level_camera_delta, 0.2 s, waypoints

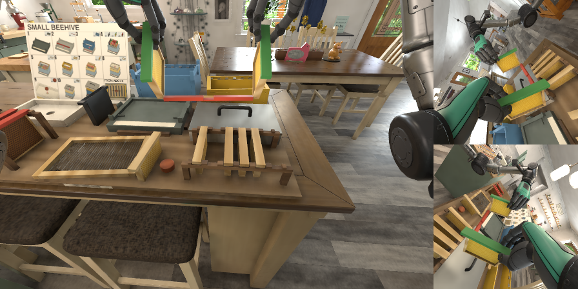R 102 56 425, -16 93 34, -98 -17 1, 15, tips 15 30 124, 21 60 126, 4 60 125, -12 60 122, -28 56 109. L -141 71 421, 14 91 38, -99 17 -4, 0, tips 15 -39 123, 21 -53 124, 5 -53 125, -12 -52 120, -27 -52 110. Base. Head 0 30. Camera 1258, 0 64 76, 100 0 0

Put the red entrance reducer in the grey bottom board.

R499500500500500500485t502521493i499487495m500494497r500496499l500500500 L500500500500500499501t505478491i499511496m500510494r499501499l500500500 B499494487
